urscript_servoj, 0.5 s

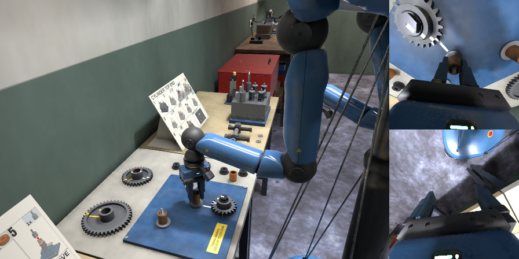R joints 0 -29 137 0 -109 0, 251 -214 108, 0 0 -100, 0 100 0, 94. L joints 28 -11 114 0 -103 -48, 332 349 50, 0 0 -100, 34 94 0, 29. Torso joints 756. Base. Camera -303 866 697, 70 -57 -43, -65 -76 -4
servoj([-0.0066, -0.5014, 2.3995, -0.0001, -1.8983, 0.0065]) # right
rq_move(0) # right
servoj([0.4865, -0.1910, 1.9926, -0.0004, -1.8035, -0.8375]) # left
rq_move(176) # left
set_torso([0.756])
set_base([0.000, 0.000, 0.0000])

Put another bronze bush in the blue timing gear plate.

servoj([-0.0081, -0.5002, 2.3989, -0.0003, -1.8994, 0.0079]) # right
servoj([0.4863, -0.1946, 1.9712, -0.0006, -1.7751, -0.8371]) # left
rq_move(138) # left
set_base([0.000, 0.000, -0.0001])
